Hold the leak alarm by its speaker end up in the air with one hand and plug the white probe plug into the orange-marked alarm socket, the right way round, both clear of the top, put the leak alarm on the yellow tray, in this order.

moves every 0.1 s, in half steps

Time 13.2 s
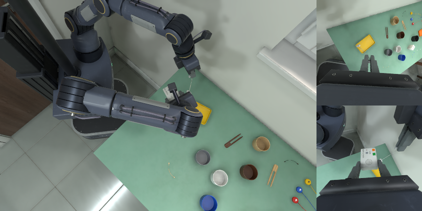C572 R530677317497578562587471540049e455627298 L547674337538591482529470409006e465639396

R513488515 L457506473
R503494505 L468506486
L482504496
hold
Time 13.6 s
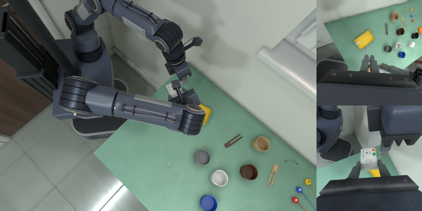C572 R532675319498577564588471538049e456627298 L540675333539590482529469409006e461636396

hold
hold
hold
hold
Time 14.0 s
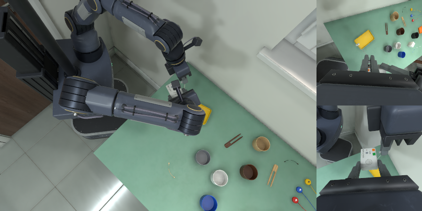C572 R532675319498577564588471538049e456627298 L540675333538590482529469409006e461636396

hold
hold
hold
hold
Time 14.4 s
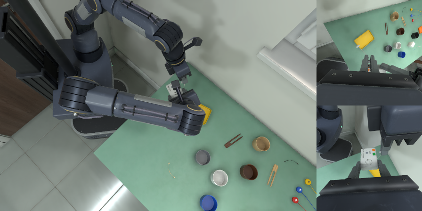C572 R532675319498577564588471538049e456627298 L540675333538590482529469409006e461636396

hold
hold
hold
hold
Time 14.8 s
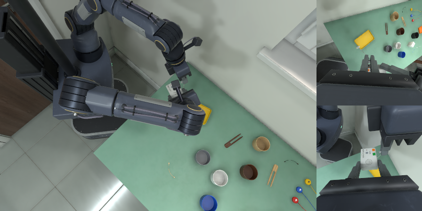C572 R532675319498577564588471538049e456627298 L540675333538590482529469409006e461636396

hold
hold
hold
hold
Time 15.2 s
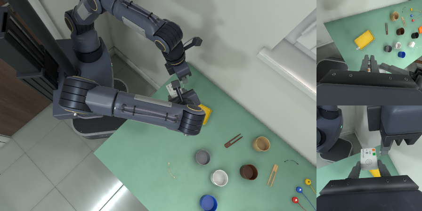C572 R532675319498577564588471538049e456627298 L540675333538590482529469409006e461636396

hold
hold
hold
hold
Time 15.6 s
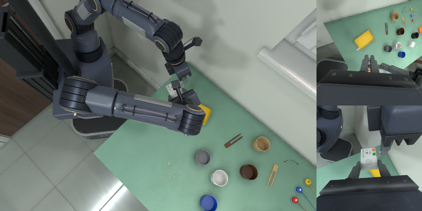C572 R532675319498577564588471538049e456627298 L540675333538590482529469409006e461636396

hold
hold
hold
hold
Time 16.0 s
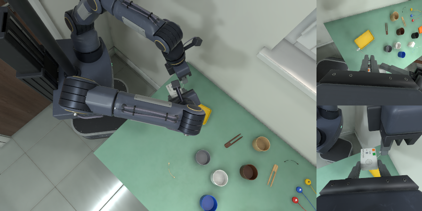C572 R532675319498577564588471538049e456627298 L540675333538590482529469409006e461636396

hold
hold
hold
hold
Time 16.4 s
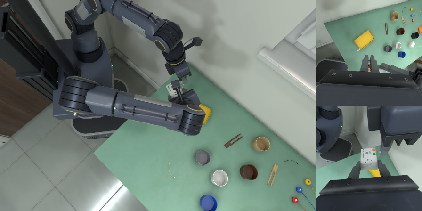C572 R532675319498577564588471538049e456627298 L540675333538590482529469409006e461636396

hold
hold
hold
hold
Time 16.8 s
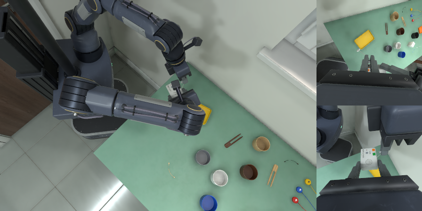C572 R532675319498577564588471538049e456627298 L540675333538590482529469409006e461636396

hold
hold
hold
hold
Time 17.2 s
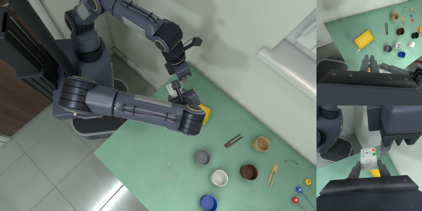C572 R532675319498577564588471538049e456627298 L540675333538590482529469409006e461636396

hold
hold
hold
hold
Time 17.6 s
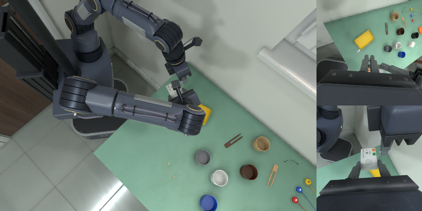C572 R532675319498577564588471538049e456627298 L540675333538590482529469409006e461636396

hold
L493500503500498500500
L489500504
L489500502
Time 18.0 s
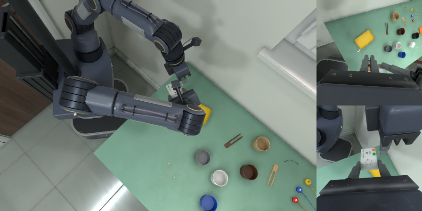C572 R532675319498577564588471538049e456627298 L540675333539591482530469410006e460636396

L491500502
L492500500
L492500500
L490502500
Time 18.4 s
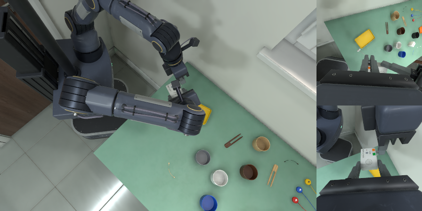C572 R532675319498577564588471538049e456627298 L538676333539591482530469410006e459635396

L490502500
R497498503500502498500 L488502497498498501500
L486502497
L486500497498498501500
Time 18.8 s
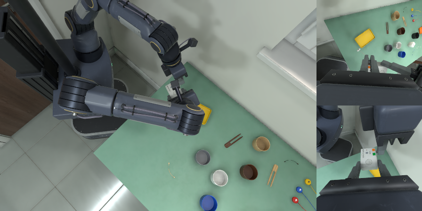C572 R531676319498577563588471539049e455627298 L537676332539590482531469410006e458634397

R501496502 L486502497500498502500
hold
hold
L490500498
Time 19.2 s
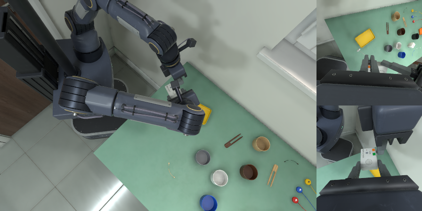C572 R531676319497578563587471539049e456627298 L537676332539590483532469411006e457634397

hold
hold
L483502494497498503500
L476506490497496503500
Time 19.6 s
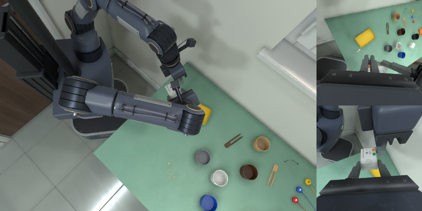C572 R531676319497578563587472540049e456627298 L536677332539590483534468411006e457634397

L472506489497496503500
L470506489497498505500
L472506489497500505500
L474506488
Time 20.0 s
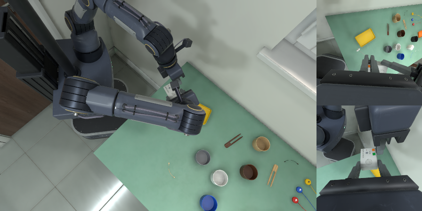C572 R530676318494578562587473542050e456627298 L535677332541590483537467413006e455632397

hold
L480502489
L491500496499506504500
L500496498501510504500
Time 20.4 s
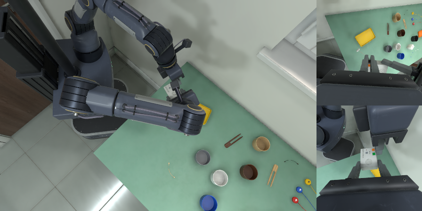C572 R530676318495578562587472541050e456627298 L534677331540590483536467413006e455632397

L506494501503510503500
L509494504502510500500
L507494506
L507494506500502500500
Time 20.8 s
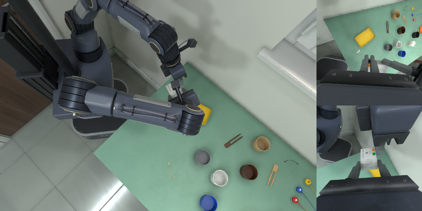C572 R532675319499577564588470537050e455627298 L537676332538591482531469410006e458634397

hold
L503496503500500498500
L501496504
hold
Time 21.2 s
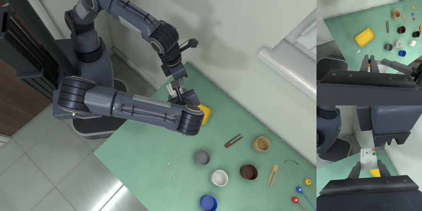C572 R532675319500577564588470537050e455627298 L537676332537591482530469410006e459635396

hold
hold
L499498504
L498498501500500498513
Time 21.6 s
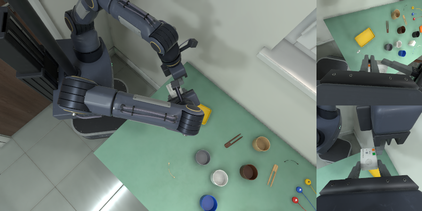C572 R532675319499577564588470537050e455627298 L537676332538591482530469410006e458634397

hold
hold
hold
hold
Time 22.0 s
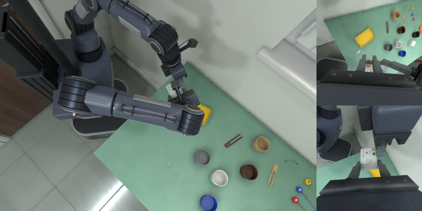C572 R531675319499577564588470538050e455627298 L537676332538591482530469410019e458634396

hold
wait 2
L497496503
L502486509
L511474515
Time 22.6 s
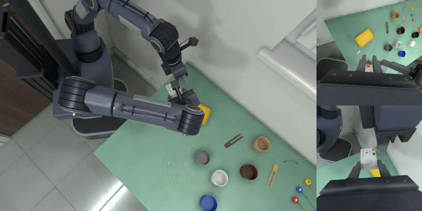C572 R531675319499577564588470538050e455627298 L538674333538591482530469410019e458634397

L525462524
L536452531
L536456529
L529466523
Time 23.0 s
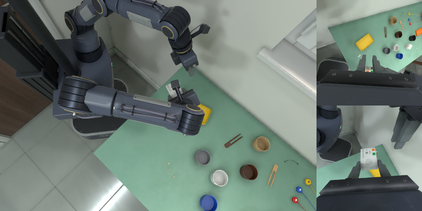C572 R531675319499577564588470538050e455627298 L545665338538591482530469410019e465639395

L513482513
hold
hold
hold
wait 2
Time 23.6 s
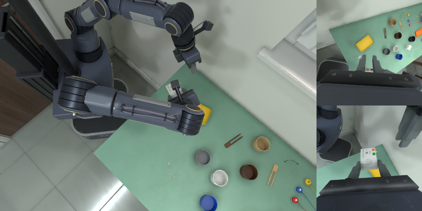C572 R531675319499577564588470538050e455627298 L547664339538591482530469410019e467641394

Re508496516
Re510494527
Re510494527
Re510496525
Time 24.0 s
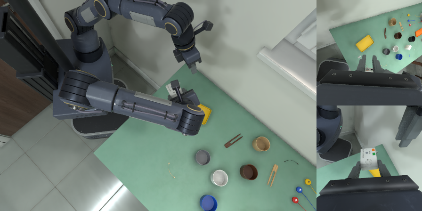C572 R531675319499577564588470538050e456625303 L547664339538591482530469410019e467641394

Re510496525
Re512498526
Re514498528
Re515498530
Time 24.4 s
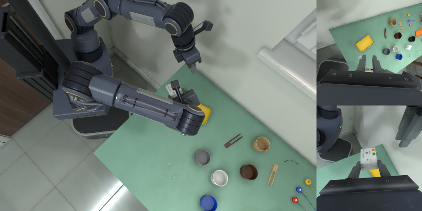C572 R531675319499577564588470538050e458625308 L546664339538591482530469410019e467641394

Re517498533
Re518500535
Re520502538
Re524504539
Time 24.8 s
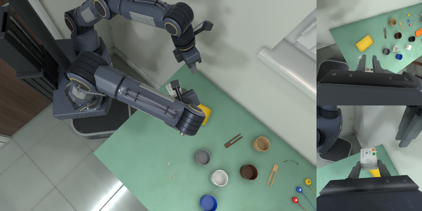C572 R531675319499577564588470538050e462624316 L547664339538591482530469410019e467641394

Re525506541
Re529510544
Re531512544
R496500499498506501500 L497498512
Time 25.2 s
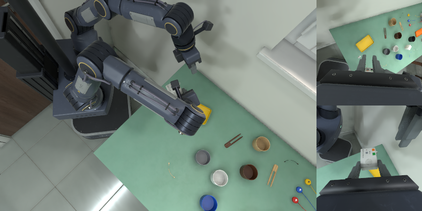C572 R531675319499577564588470538050e467626325 L547664339538591482530469410019e467641394

R492502492495518505500 L494498525
R488502483490530506500 L489498547
R487506476488540505500 L486496569
R488508474488548505500 L483496588
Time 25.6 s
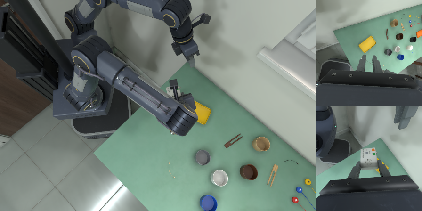C572 R530677315509581558595475520050e461623327 L545664348538591482530469410019e462634404

R488512471490552506500e465488525 L481496606
R490516471493554504500e473494535 L480496608
R492522471493556504500 L482496603
R496524472495556503500 L485498583
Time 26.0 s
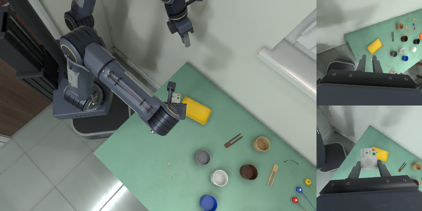C572 R528680309525584547597479486050e455622334 L542664368538590482530469410019e453625421

R500526475498554500500 L488498559
R503528478499554498500 L492498535
R505528481501556496500 L494498515
R509530481503556495500
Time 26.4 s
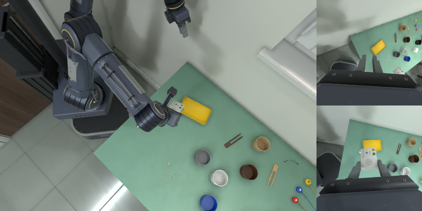C572 R529687303544585530579479443050e454623345 L540663380538591482530469410019e449624427

R510530484506552493500e514518553
R511530488509552490500
R512528493509552488500
R515526497510552486500
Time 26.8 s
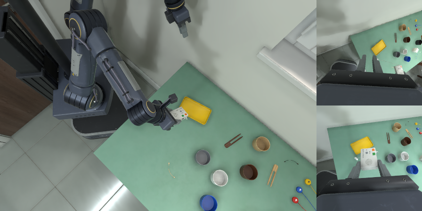C572 R532694300559580514548479415050e456627356 L540663380538591482530469410019e449624427

R516524500512550484500
R518524502514550483500
R521522505515550481500
R522520509515548479500e505530550
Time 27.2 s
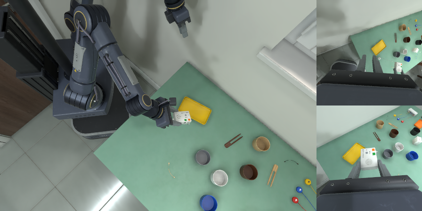C572 R537700301571571496510485402050e457632366 L540663380538591482530469410019e449624427

R522518511518548476500e504534552 L498498501
R526520519516540477500
R534526529513530480500
R549536546510520486500
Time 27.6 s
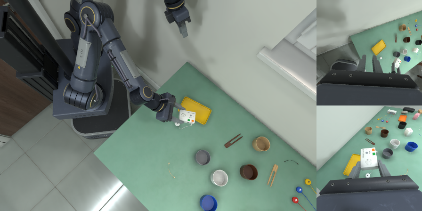C572 R543704304577561482480496402050e458640377 L540663380538591482530469410019e449624427

R561548562e528556548
R564560567e536566546
R562572566500500500500e539572542
R553576554e538574538
